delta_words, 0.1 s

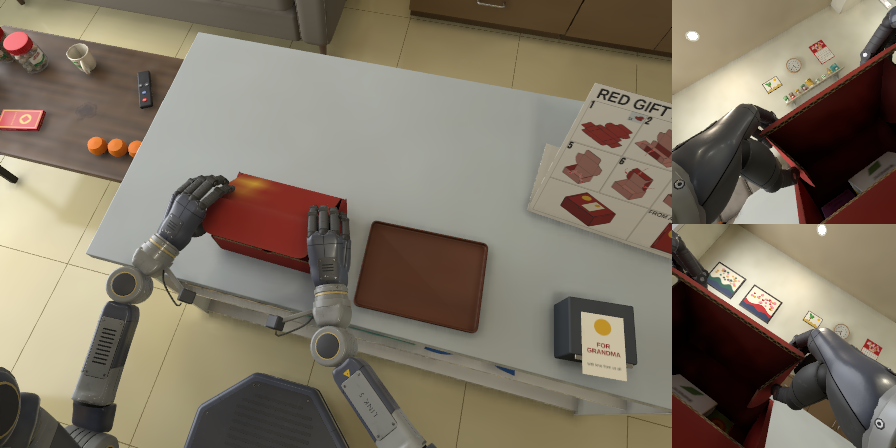R -66 805 343, -5 54 84, -4 -84 54, 34, tips 14 26 124, 21 79 126, 4 70 125, -12 69 122, -28 71 109. L -259 806 401, 50 54 67, -32 84 -43, 48, tips 14 -16 124, 21 -77 125, 4 -80 125, -12 -73 121, -28 -75 109. Base. Camera 952, -4 92 39, 100 4 0

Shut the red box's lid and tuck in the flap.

R right 1 down 12 near 4 tipaway 2 close 1t502500500i500500500m500498499r500500500l500500500 L left 3 down 10 near 4 tipaway 1 tipright 1 close 1t502499500i500501500m500500501r500499500l500501500 B500500500
